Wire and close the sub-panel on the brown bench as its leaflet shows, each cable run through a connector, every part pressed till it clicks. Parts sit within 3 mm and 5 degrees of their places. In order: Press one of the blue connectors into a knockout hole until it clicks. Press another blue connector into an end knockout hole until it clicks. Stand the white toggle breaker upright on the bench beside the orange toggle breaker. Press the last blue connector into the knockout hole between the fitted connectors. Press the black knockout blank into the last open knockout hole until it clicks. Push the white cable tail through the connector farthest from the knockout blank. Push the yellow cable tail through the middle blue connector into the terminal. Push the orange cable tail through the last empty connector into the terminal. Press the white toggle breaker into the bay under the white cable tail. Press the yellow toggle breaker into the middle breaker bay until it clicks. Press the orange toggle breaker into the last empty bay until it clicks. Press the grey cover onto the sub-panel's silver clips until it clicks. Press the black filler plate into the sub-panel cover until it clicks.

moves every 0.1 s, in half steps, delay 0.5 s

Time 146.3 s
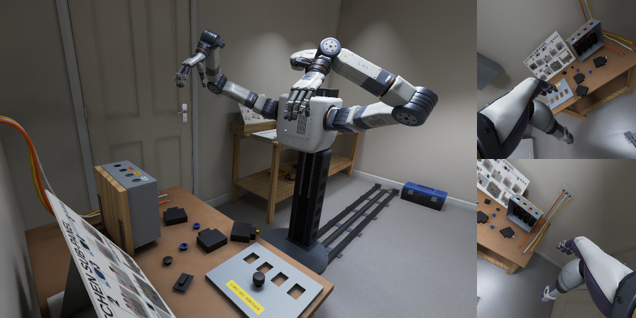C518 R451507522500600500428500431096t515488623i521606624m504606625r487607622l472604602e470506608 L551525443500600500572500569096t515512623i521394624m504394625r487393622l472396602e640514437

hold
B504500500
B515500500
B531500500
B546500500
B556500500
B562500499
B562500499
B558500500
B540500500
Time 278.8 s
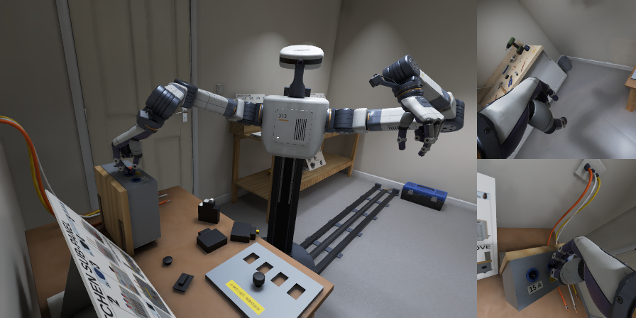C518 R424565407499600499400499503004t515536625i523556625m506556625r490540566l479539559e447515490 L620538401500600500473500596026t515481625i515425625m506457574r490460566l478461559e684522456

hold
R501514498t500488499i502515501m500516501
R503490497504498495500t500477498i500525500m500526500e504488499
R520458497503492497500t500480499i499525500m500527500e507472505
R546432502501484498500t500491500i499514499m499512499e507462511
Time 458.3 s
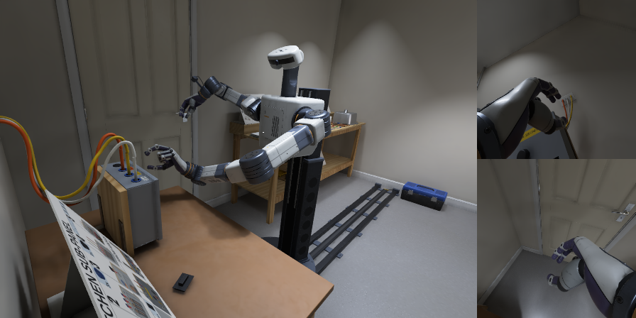C518 R430548570463587466432500573032t515523624i523571626m506570625r490540565l479539560e478520648 L418577464413506451507600500041t515481624i524425625m506426625r490460566l479461559e519569435

L581512416506520453500t500496499i500503499m500502499r500500501l500500501e628426409
L575514414506518453500t501488497i499506498m500506498r500500498l500500498e630426427
L573516409506518453500t499505501i500497500m500499501r500500501l500500501e632432445
L569520408506518453500i500496501e629438461
L565522406506518453500e618442474
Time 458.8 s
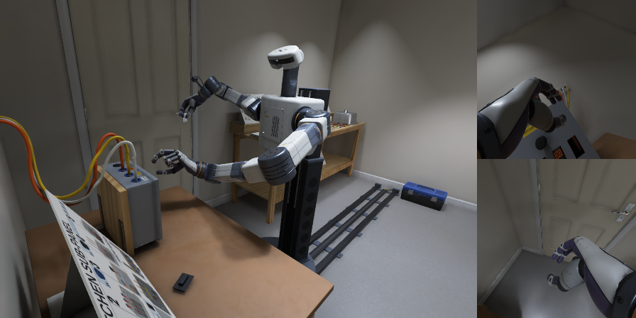C518 R430548570463587466432500573032t515523624i523571626m506570625r490540565l479539560e478520648 L433580449413533462535594501027t515474624i524432625m506431625r490460565l479461559e539557413

Re500502500 L559524406507518456500e598444486
L553526404507518456500
L548528400507518456500
L543530403506518458500
L536528411505516462500
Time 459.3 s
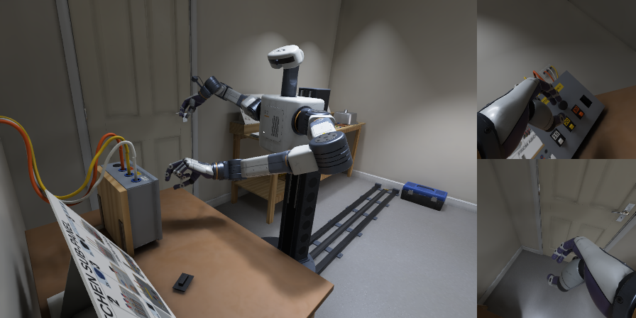C518 R430548570463587466432500573032t515523624i523571626m506570625r490540565l479539560e478520648 L452586427429567477569572497027t515474624i523432625m506432625r490460566l479461560e571541400

L528522421505514468500
L525522424504512470500e474462508
L526530414504514465500e471494503
L532542399504514459500e463522497
L532544386505516457500e448542496
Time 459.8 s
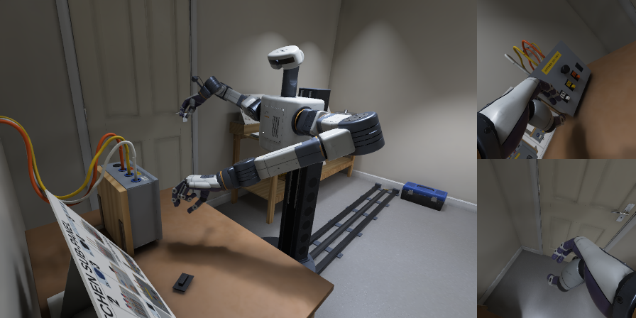C518 R430548570463586466432500573032t515523624i523571626m506570625r490540565l479539560e478520648 L465594403455589490589544488028t515475624i523432625m506432625r490460566l479461560e581525400

L527540399503514461500e441552498
L520530420503512467500e441548505
L515520446502508477500e447536505
L509510474501504490500e471520503
hold
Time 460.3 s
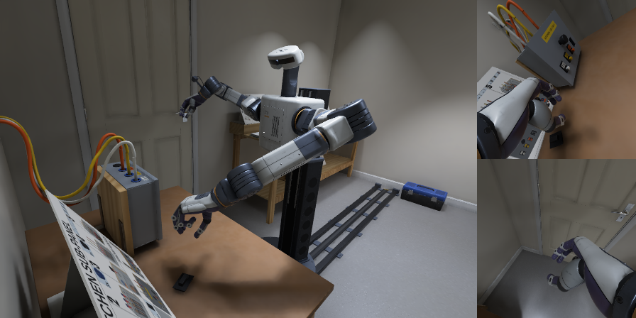C518 R430548570463587466432500573032t515523624i523571626m506570625r490540565l479539560e478520648 L472601383480598497596519479028t515475624i523432625m506432625r490460566l479461560e575522401

L500500500
hold
hold
hold
L494506494
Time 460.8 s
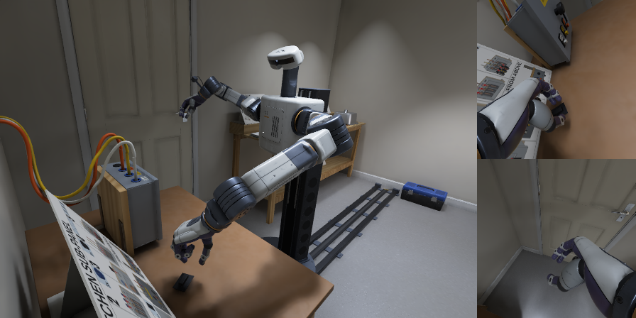C518 R430549570463587466432500573032t515523624i523571626m506570625r490540565l479539560e478520648 L477607368500600500596500471028t515475624i523432625m506432625r490460566l479461560e563533401

L488514487
L478526479
L473530475
L478534479
L486532486
L494526494
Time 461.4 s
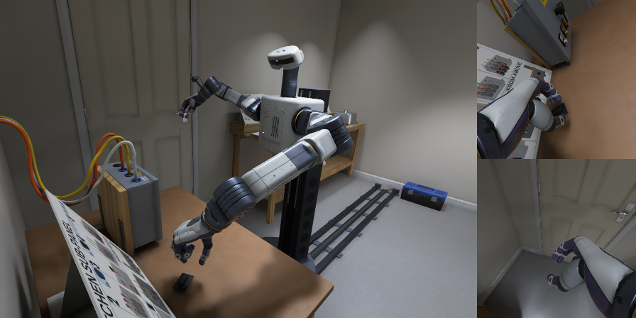C518 R430548570463587466432500573032t515523624i523571626m506570625r490540565l479539560e478520648 L476608367499600500596500471028t515475624i523432625m506432625r490460566l479461560e561534402

L498516499
L500508500
hold
hold
hold
